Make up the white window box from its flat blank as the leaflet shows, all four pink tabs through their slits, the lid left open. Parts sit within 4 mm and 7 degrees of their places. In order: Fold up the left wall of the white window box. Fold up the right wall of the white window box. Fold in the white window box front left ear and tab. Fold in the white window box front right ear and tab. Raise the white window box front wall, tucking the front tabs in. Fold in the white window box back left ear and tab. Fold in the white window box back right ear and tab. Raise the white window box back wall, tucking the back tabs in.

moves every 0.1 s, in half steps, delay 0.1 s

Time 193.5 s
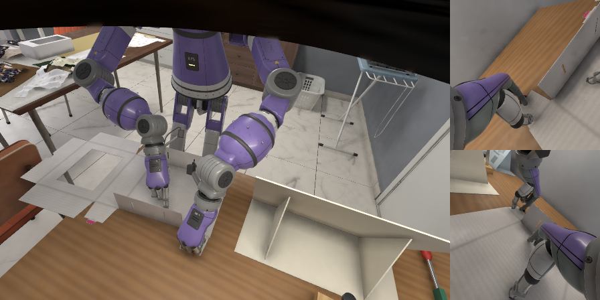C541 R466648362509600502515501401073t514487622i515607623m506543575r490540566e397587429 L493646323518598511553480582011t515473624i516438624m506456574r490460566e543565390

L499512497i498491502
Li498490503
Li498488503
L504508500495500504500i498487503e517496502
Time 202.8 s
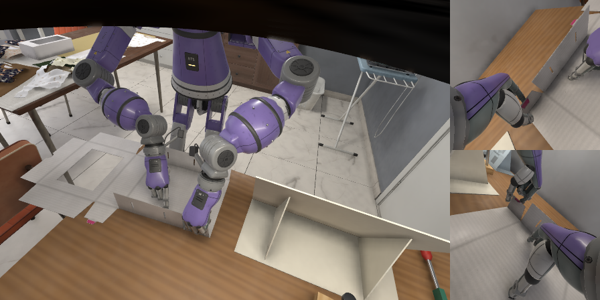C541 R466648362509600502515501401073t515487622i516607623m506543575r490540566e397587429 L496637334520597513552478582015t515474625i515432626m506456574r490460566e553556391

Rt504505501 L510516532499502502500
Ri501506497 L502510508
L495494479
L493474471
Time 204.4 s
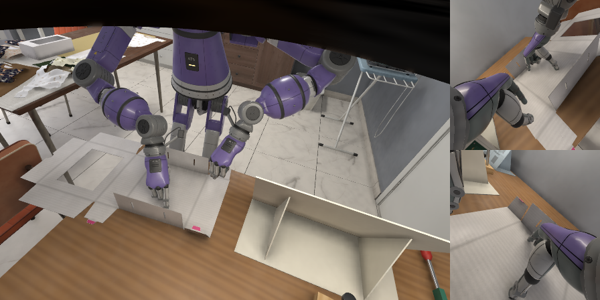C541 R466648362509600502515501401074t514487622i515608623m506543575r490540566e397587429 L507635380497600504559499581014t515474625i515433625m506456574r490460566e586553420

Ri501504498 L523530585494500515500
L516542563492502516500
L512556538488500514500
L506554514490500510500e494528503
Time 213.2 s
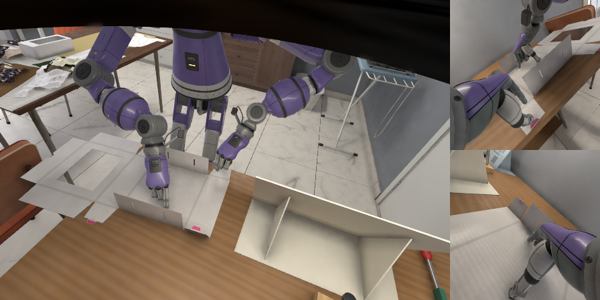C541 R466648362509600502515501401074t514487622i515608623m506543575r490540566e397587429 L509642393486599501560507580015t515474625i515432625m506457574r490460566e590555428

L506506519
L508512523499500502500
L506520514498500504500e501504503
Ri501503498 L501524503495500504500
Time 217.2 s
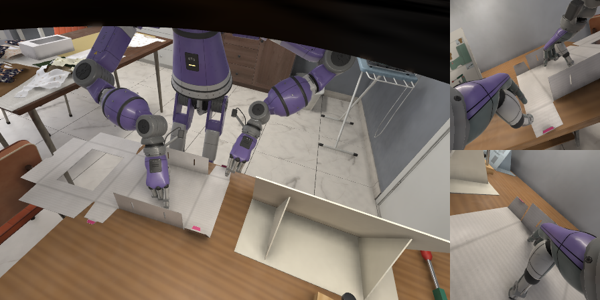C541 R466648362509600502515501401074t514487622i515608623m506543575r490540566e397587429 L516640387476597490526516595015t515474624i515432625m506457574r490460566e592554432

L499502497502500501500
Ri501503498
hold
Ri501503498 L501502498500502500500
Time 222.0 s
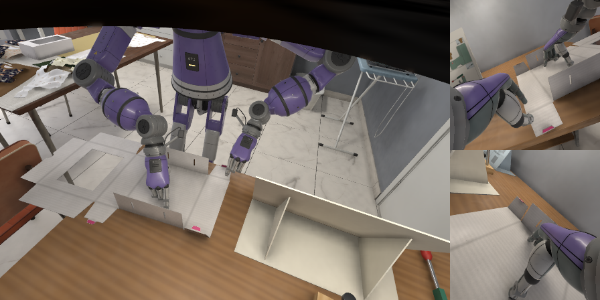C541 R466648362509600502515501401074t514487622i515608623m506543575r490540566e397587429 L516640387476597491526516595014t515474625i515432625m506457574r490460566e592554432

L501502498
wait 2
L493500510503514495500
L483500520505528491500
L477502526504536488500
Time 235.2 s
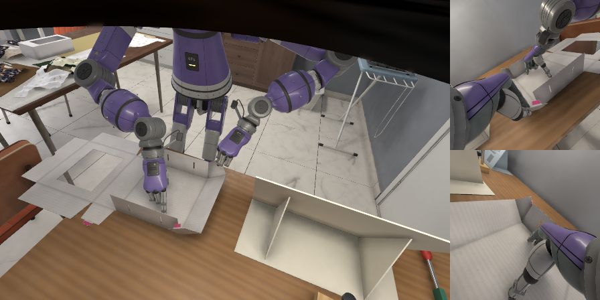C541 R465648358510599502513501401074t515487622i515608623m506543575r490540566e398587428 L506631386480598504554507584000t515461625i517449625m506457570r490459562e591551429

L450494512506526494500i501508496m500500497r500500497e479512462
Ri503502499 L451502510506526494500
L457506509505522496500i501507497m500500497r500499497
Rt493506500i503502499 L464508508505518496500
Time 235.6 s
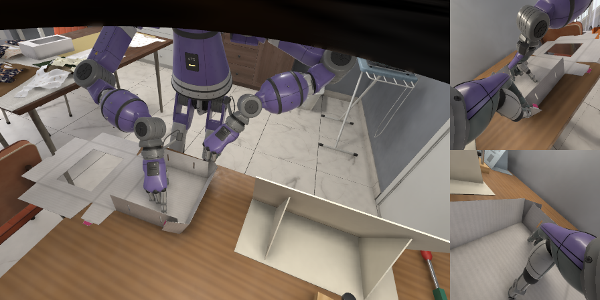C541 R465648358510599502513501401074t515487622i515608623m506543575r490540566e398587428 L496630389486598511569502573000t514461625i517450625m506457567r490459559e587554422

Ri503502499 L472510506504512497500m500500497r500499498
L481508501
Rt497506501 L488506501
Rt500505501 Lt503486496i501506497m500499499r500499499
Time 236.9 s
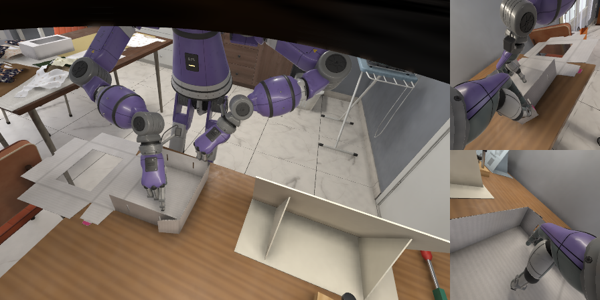C541 R464641358509600501514500401055t515499624i515595625m506543575r490540566e395584427 L491632391488598513573500568000t515461625i517450625m506456563r490457556e583557417

R502424467501510503500t500512500i500487500
R510442456501518507500t500512500i500487500 L499504502
R519468447500524509500t500511500i500493500 L499506502
R522484441501528512500i500495500 Lt504486495i501506497m500499500
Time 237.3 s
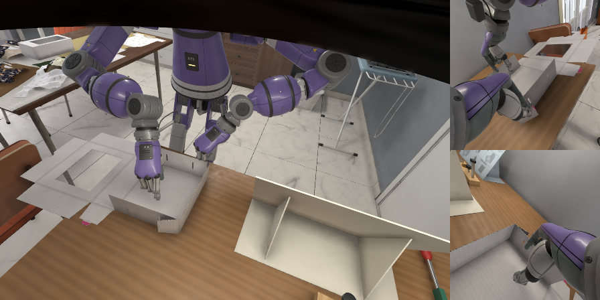C541 R464626351508600500507500400035t515512625i515580625m506543575r490540566e397578421 L491632391488598513573500568000t515461625i517450625m506456563r490457556e583557417

R524498442501530512500t500502500i500496500
R525502441501532512500t500502500
R524512442501530512500t501510498i501488498m500500498r500500498e593470466
R523522444501530512500t500501500i500499500m501500500r500501500e597456466
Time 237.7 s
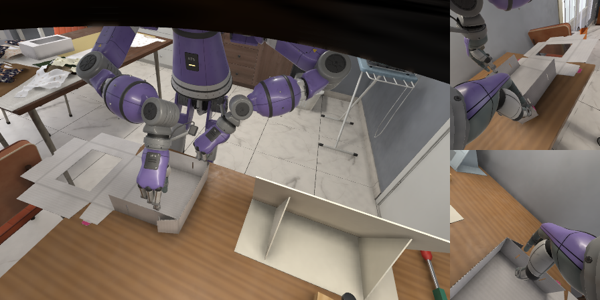C541 R468624339500600501486501401025t515519625i515574625m506543575r490540566e414575413 L491632391488598513574500568000t515461625i517450625m506455563r490457556e583558417

R516538457502524510500e587462476
R510552473500514504500m500500501r500500501e567486493
R504548488499506502500
R499528497
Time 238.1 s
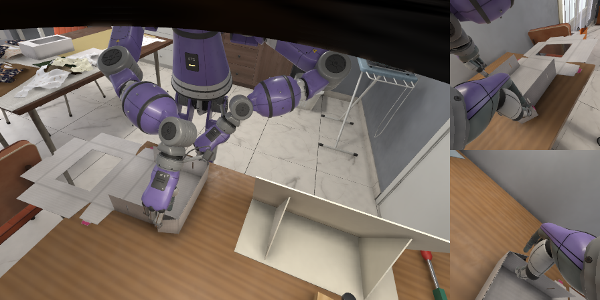C541 R472631331494600503470501405023t515521624i515573625m507543574r490541566e431568408 L491632391488598513574500568000t515461625i517450625m506455563r490457556e583558417

hold
hold
hold
hold
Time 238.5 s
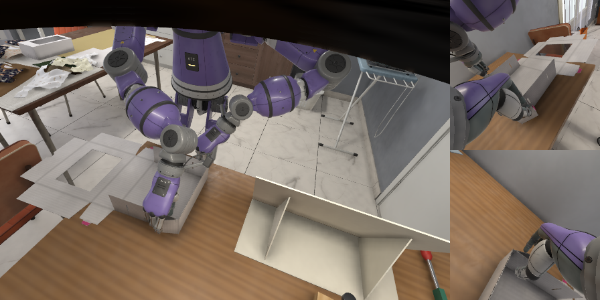C541 R472634330494600502469500405023t515520625i515573625m506543574r490540566e433569409 L491632391488598513574500568000t515461625i517450625m506455563r490457556e583558417

hold
R500504500
hold
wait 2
R500496509 L498504499
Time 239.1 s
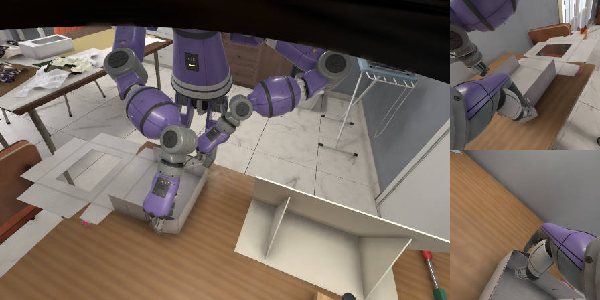C541 R472634330494600502469500405023t515520625i515573625m506543574r490540566e434569409 L491632391488598513574500568000t515461625i517450625m506455563r490457556e583558417

R500490518500498500500 L497504501
R500492521 L497504501
R501498519
R501502514 Li501505498
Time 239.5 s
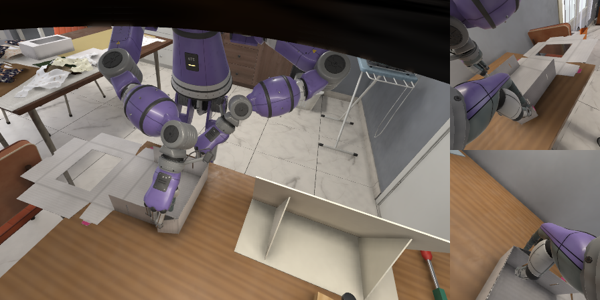C541 R472633333494600502470500404024t515520625i515573625m506543574r490540566e430570409 L490632391488598513574500568000t515461625i517450625m506455563r490457556e583558417

R502500513
R502500510
R501500507
R501502507
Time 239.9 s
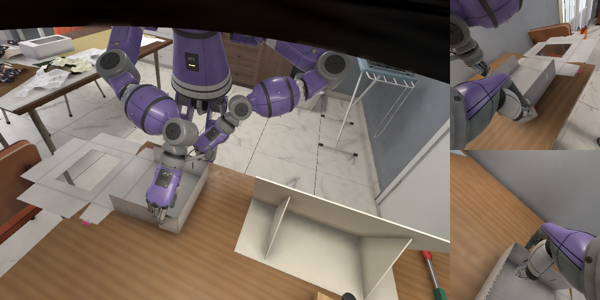C541 R472633336494600502470500405024t515520625i515573625m506543574r490540566e427571410 L490632391488598513573500568000t515461625i517450625m506455563r490457556e583558417

R502500508 L500504500
R502500508
R501500507
hold
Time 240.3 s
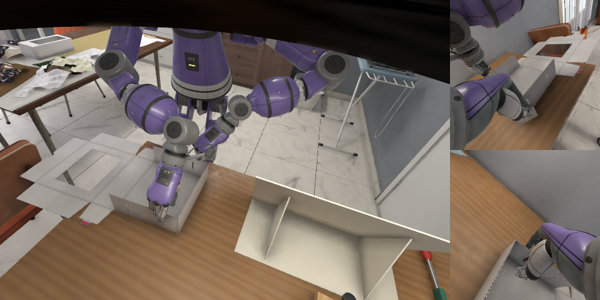C541 R472633337494600502470500404024t515520625i515574625m506543574r490540566e426571410 L490632391488598513573500568000t515461625i517450625m506455563r490457556e583558417

R501502503i500498500
Ri500497500
hold
Ri500496500 Lt502489496i500504498
Ri500495500 L500502500t501496499i500501500
Ri500495499 L502500501t500501500i500499500
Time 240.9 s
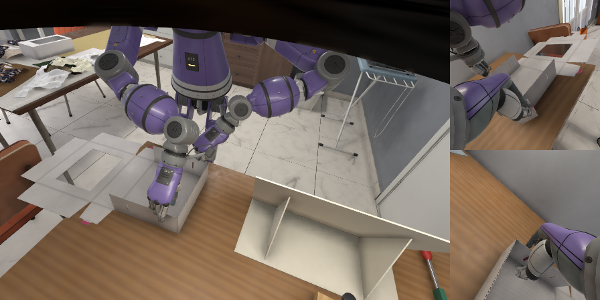C541 R472633338494600502470500405025t515520625i515576626m506543574r490540566e426571410 L490632391488598513573500568000t515461625i517450625m506455563r490457556e583558417

Ri500494499 L501496503t500501500i500499500
L501490503t500502500i500498501
R498500495i500499500 L501480503t500501500
R496500491i500501500 L503472504t500504499i499491501m500501502r500501502
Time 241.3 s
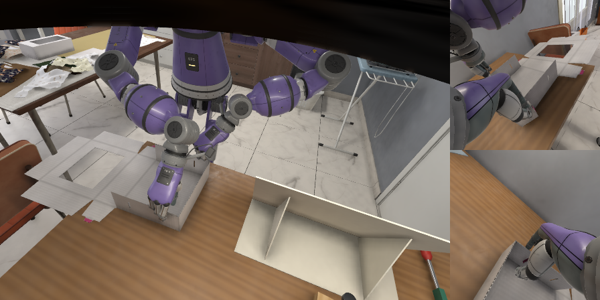C541 R473633338494600502470500404023t515520625i515571625m506543574r490540566e426572410 L490632391488598513573500568000t515464625i517450625m506455563r490457556e583558417

R498500492i500502500 L499470502497490496500t500510499i497483501m500501505r500501505
L497476496494478494500t500514499i498481500m500502507r500501505
L497484494493472492500t500516500i499484499m500501507r500501506
L497492494495472493500t500509500i500490499m500501504r500501505
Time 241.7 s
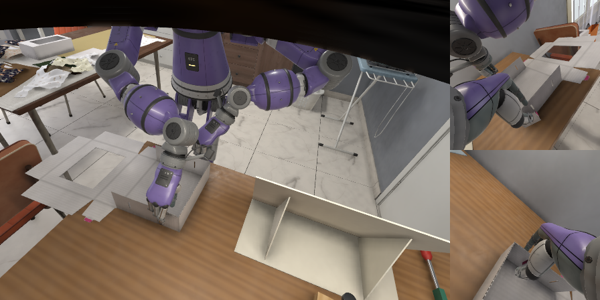C541 R472633336494600502470500405023t515520625i515573625m506543574r490540566e427571410 L490626391489599510568500573011t515473624i515436627m506456568r490458560e584557417

L497496494495470493500t500503500m500500502r500501504
L498498492493470492500t500499500m500500502r500501503
L496498491494470490500
L495498493496472491500m500500502r500500501e469526477
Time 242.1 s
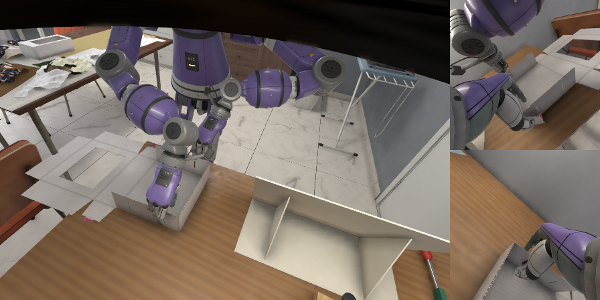C541 R472633336494600502470500405024t515520625i515573625m506543574r490540566e427571410 L490625389494600504550500587024t515481624i515426626m506457573r490460566e580562416

L495498493496470491500e466526475
L497500494496474491500
L497510496497482494500
L498522499
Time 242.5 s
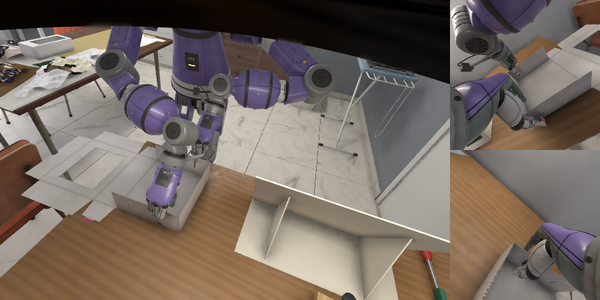C541 R472633336494600502470500405024t515520625i515573625m506543574r490540566e427571410 L489624388499600500532500595024t515480624i515426626m506457574r490460566e574567411

L500540500
L500548500
L500538500
hold
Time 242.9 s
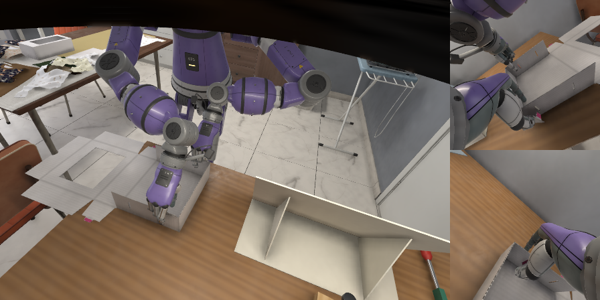C541 R472633336494600502470500405024t515520625i515573625m506543574r490540566e427571410 L489631388500600500530500595024t515480624i515426626m506457574r490460566e572571412

hold
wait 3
L501498503
hold
hold
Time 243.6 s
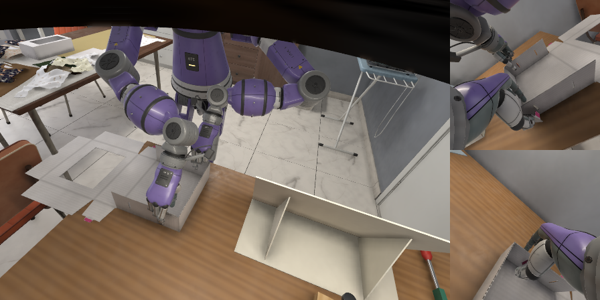C541 R472633336494600502470500405024t515520625i515573625m506543574r490540566e427571410 L489633388500600500530500595024t515480624i515426626m506457574r490460566e572572413

hold
R502500505 L500500496501502498500
R503500511 L503500490
R503500511 L499500486
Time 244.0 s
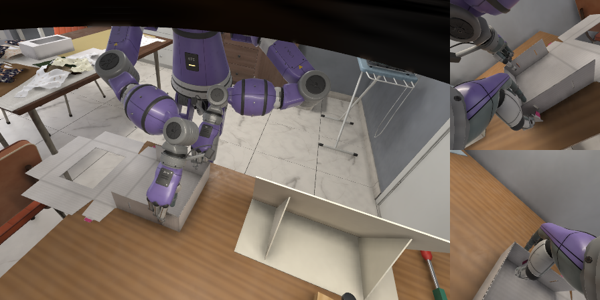C541 R472633337494600502470500404024t515520625i515573625m506543574r490540566e427571410 L489633388500600500531500595024t515480624i515426626m506457574r490460566e572572413

L494502486
L493500487
L494500490
L496500491
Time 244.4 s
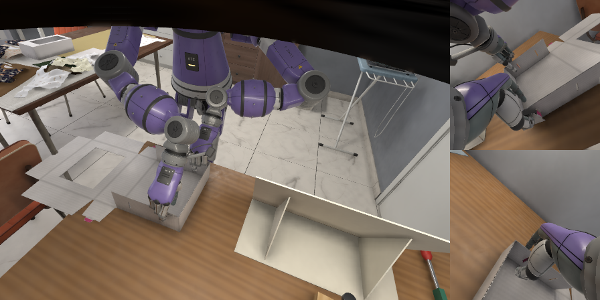C541 R473633338494600502470500405024t515520625i515573625m506543574r490540566e426572410 L489633385501600500531499595024t515480624i515426626m506457574r490460566e571571412

L495500493
L497498494
L497500494
L498500495
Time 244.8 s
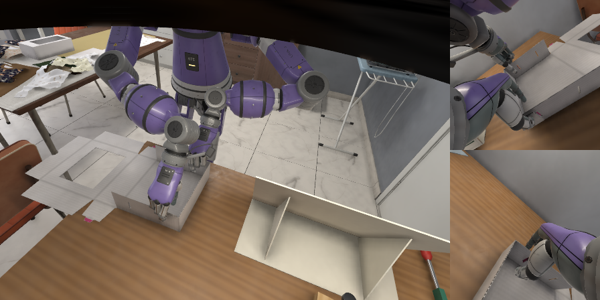C541 R473633338494600502470500405024t515520625i515573625m506543574r490540566e426572410 L488633383500600500531500595024t515480624i515426626m506457574r490460566e570572411

L498500495
Lt500499500
hold
Lt500498500
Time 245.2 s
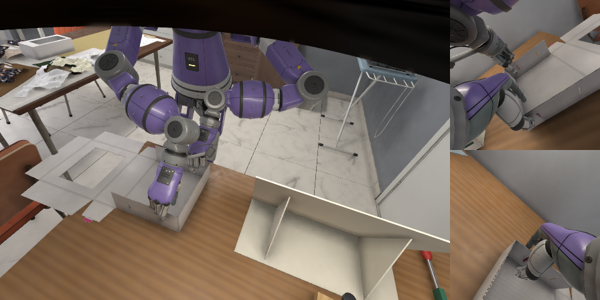C541 R473633338494600502470500405024t515520625i515574625m506543574r490540566e426572410 L487633382500600500531500595024t515481625i515426626m506457574r490460566e570572410

hold
Lt500497500
hold
Ri500499501
R500498500
Ri500498500
hold
Lt500497499
Ri500497500
R497488494t500505500i500498500 L502490505500502500500t500503500i500496500
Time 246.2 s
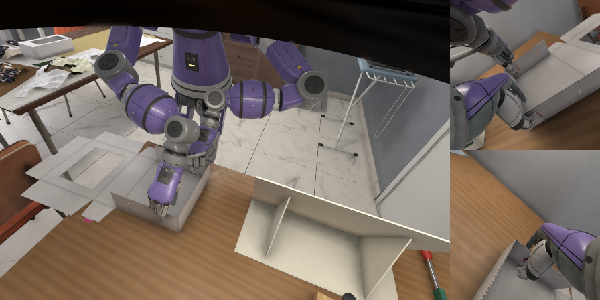C541 R473633338494600502470500405024t515520625i515574626m506543574r490540566e426572410 L487633383501600500531500595023t515480624i515426626m506457574r490460566e570572410

R493464483502504501500e500472487 L505470516499502502500t500510500i500490500
R479448480503502499500t500505500e483460482 L500454513499504502500t500517500i500485500e512476495
R459450487503494499500t500503499i500493499e455468487 L488450498501508503500t500519500i500483500
R434470497503486499500t501512497i502483496m500500498r500500498e426484499 L472460476501514503500t500518500i500485500
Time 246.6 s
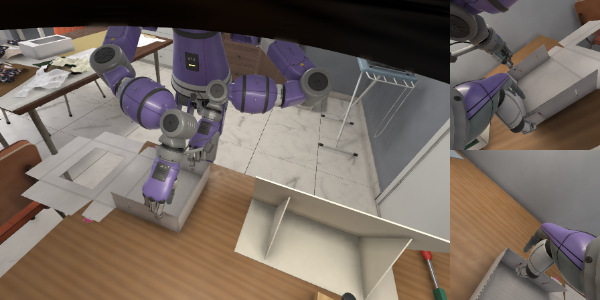C541 R470626335494600503470501405018t515525625i515573626m506543574r490540566e425567408 L488627384499600500533501594041t515492624i515414626m506457574r490460566e572569410

R417486499504480500500t500500499i500497500m500501500r501500500e411494509 L457476461503520504500t500516499i500483498
R407498500504478500500t501509498i501493498m500500499r500500499e407496517 L448492452504522505500t500512499
R398500500504476502500t499495502i499506502m500500501r500500501e404494524 L443498445503526506500
R393502502504474502500t500502500i500496499m500500499r500500499e405490529 L441498441502528508500
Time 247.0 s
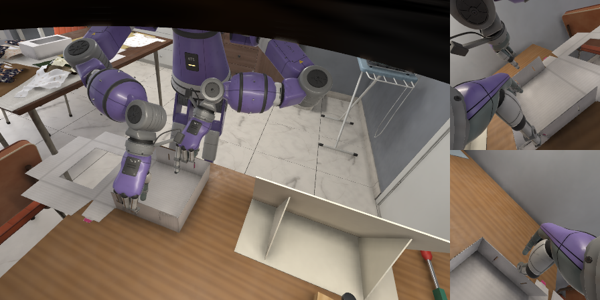C541 R453623335493600504483503401007t516532623i516563624m506543573r490540565e408565409 L479623377497600502546499589071t515512623i515395624m506457574r490460566e568566405

R393502502504474500500t499494501i499505501m500500501r500500501e412488533 L441500441503528506500
R393502502504474500500t500497501e420486535 L441502444503526506500
R395504501504474500500e432486534 L444506448503524506500
R402512502504476502500 L452518454502522505500
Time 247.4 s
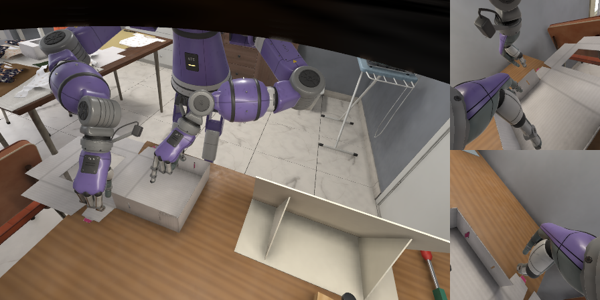C541 R431623336491599505502506400013t515527624i515567625m506543574r490540566e390563416 L466623365494600506562500578072t515513622i515394624m506457574r490460566e560565398

R415524502504482502500 L464536465503516504500
R439544504502488501500 L481556481501510503500
R464562504501492498500 L493568492
R480574503 L501570498
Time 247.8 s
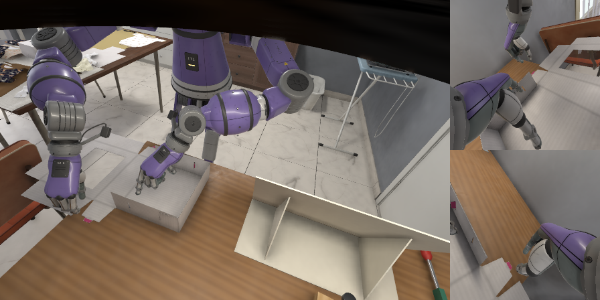C541 R415630336490599506514508401014t515527625i515567625m506543574r490540566e382562421 L460631359492599508570500571072t515513622i515394624m506457574r490460566e552567394

R489574503500500500500 L502564501
R495556502 L500546500
R497528501 L500522500
hold
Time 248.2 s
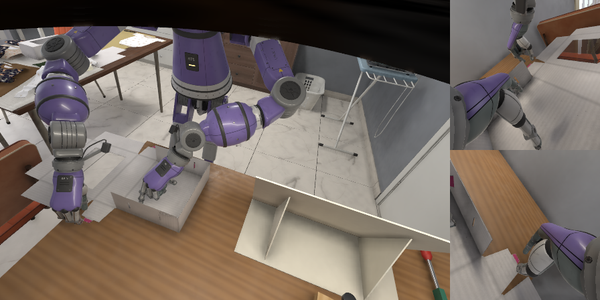C541 R413643337490599507514508401014t515527625i515567625m506543574r490540566e385569423 L460642359492599508570500571072t515513622i515394624m506457574r490460566e549573397

hold
R500502500502500501500 L500502500
R503514499510500503500 L500518500
R503524499517502502500 L500534500
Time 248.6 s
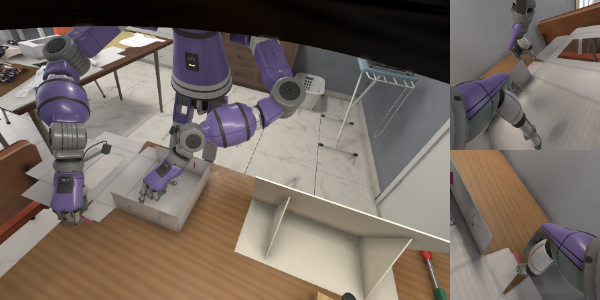C541 R413643337490599507514509401014t515527625i515567625m506543574r490540566e385569423 L460643359492599507570501571072t515513622i515394624m506457574r490460566e549573397

R503520499512502502500 L500540500e488512501
L500534500
R501504503502500501500 L502522501
Ri500501501 Lt500497502
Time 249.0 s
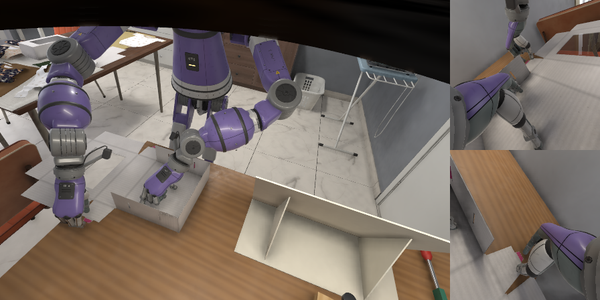C541 R413646337489598514513516402014t515527625i515567625m506543574r490540566e390570419 L459648358491599507570501571074t515515621i515395624m506457574r490460566e547575397

Lt501496502
Lt501495502
Lt501494502i501498500
R498506504498500499500e492496502 Lt501493502
R501506512494500499500 Lt501493502
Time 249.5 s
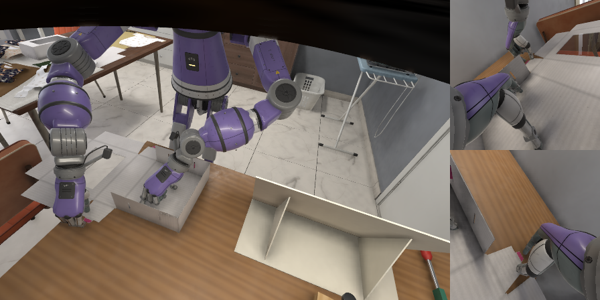C541 R414646337489598514513516402014t515527625i515567625m506543574r490540566e390570419 L459648359491599507570501571074t515515621i515395624m506457574r490460566e547575397

R502506517492498498500 Lt501493502
R503506520492498498500 Lt501494502i501498499
R501506514494500499500 Lt501496501
R500506509494500499500 Lt500499500
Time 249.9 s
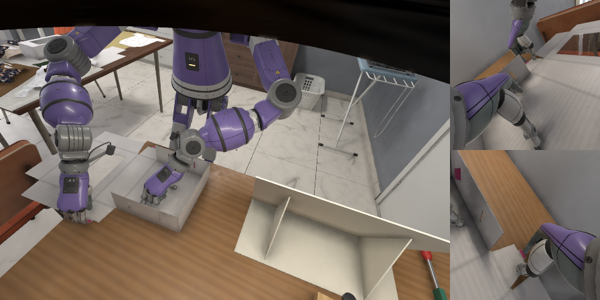C541 R414646340490599508514509401015t515527625i515569626m506543574r490540566e385570423 L460648358491599507570502571073t515514621i515395624m506457574r490460566e547575397

R500506504494500499500i500498500 Lt500502500i501497499
R500506504492498498500 Lt500502500
R500504504490498497500i501497499 Li501496498
R497502505486498497500i501496499
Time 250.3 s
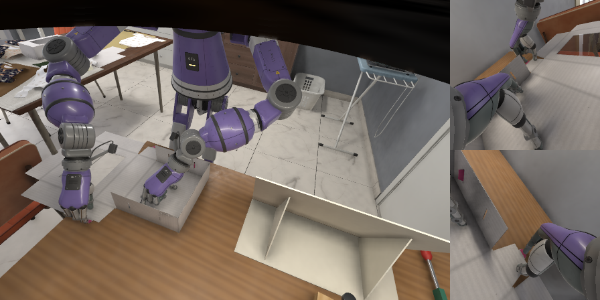C541 R414646341491600502515503401015t515527625i514569626m506543574r490540566e383571425 L459648358490599506570502571075t515516620i515396624m506457574r490460566e547575397

R499500506486500497500 Li501495498
R499500506486498497500i501495499 Li501494498
R499500506488498498500t499499500 Lt499500500
R501498507489498499500i501494499 Li501494498
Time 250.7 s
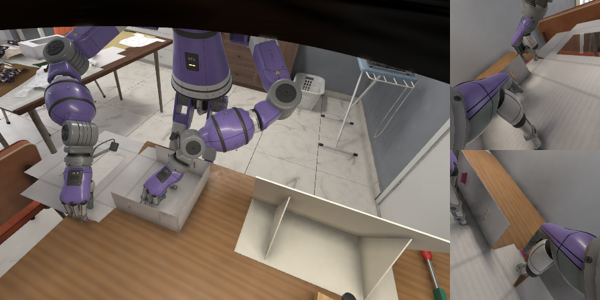C541 R414646341492599493515494401015t516527625i515570626m506543574r490540566e380573430 L459648358490599506570502571075t515516620i515396624m506457574r490460566e547575397

R502498508492500498500 Li501494498
R502500508i501493498
R502502508i501492498
R504504509502500501500
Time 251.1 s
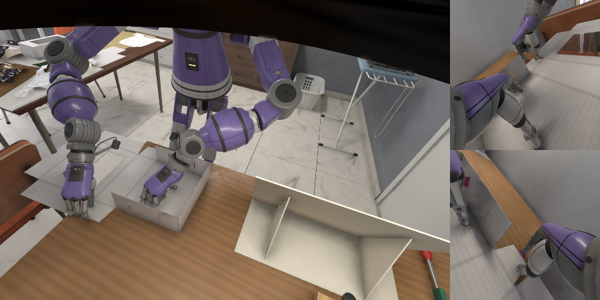C541 R414645342493599487515488402015t515526625i515569625m506543574r490540566e378575433 L459648358491599507570502571075t515516621i515395624m506457574r490460566e547575397

R503506511508500502500
R502508508512500502500i501494499 Li500495498
R502506501519500503500
R502504496523502503500i500499500e517476464
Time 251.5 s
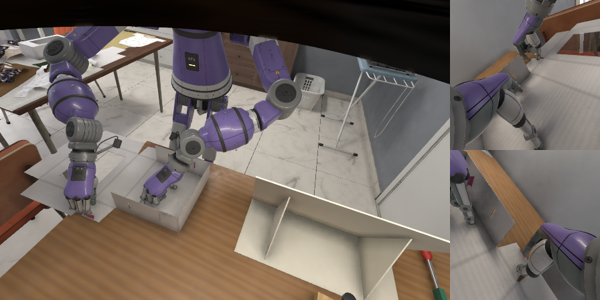C541 R415645344492599491515492402012t515526625i516564624m506543574r490540566e378574433 L459648358491599507570502571075t515516621i515394624m506457574r490460566e547575397

R502504492528502503500
R501504489529504504500i499501501
R503506490531504505500i499503501
R502508492531502505500i499505502 Li501497499
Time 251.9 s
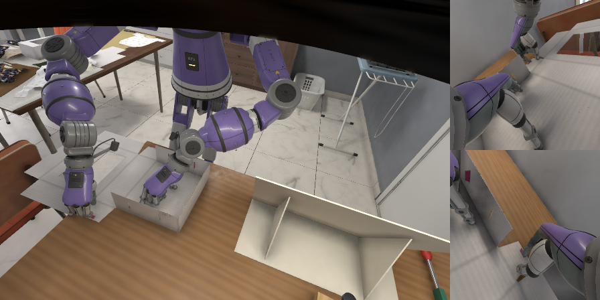C541 R415646343489599511513512402011t515526625i516561624m506543574r490540566e382570425 L459648358491599507570501571076t515516621i515393623m506457574r490460566e547575397

R501510494525502504500i499506502
Ri499508502
R499512502504500500500i499510502
Ri498511502
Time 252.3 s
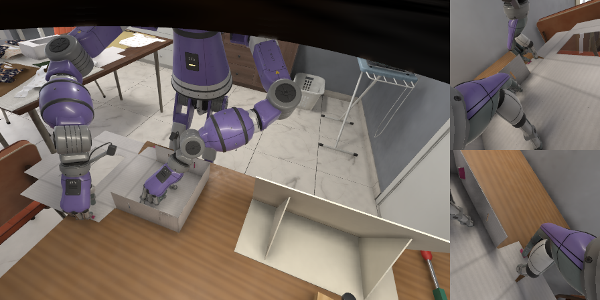C541 R416645343487596524512525404011t515526625i516560624m506543574r490540566e390568419 L459648358491599507570501571076t515516621i515393623m506457574r490460566e547575397

R499510502498500499500i498512502 Li500498499
R498504504488498498500i498513502
R497498505481498497500i498514502
R497494505477498497500i499513502 Li501499500
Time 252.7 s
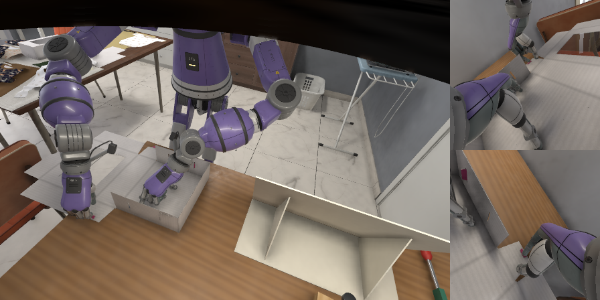C541 R416645343488598519513520403014t515526625i515566625m506543574r490540566e388568420 L459648358491599507570501571076t515516620i515393623m506457574r490460566e547575397

R496490495480498496500 L505520503
R491482482486498497500i500496500
R491482475494500499500i500493499
Ri500493499 Li500499499
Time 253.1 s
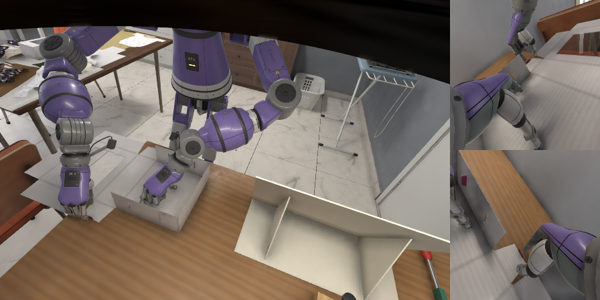C541 R414642341490599507514508401017t515526625i514573627m506543574r490540566e382569425 L459648358491599507570502571076t515516620i516394624m506457574r490460566e547575397

hold
Li500500499
Ri500498500 Li500501500
Li500503501
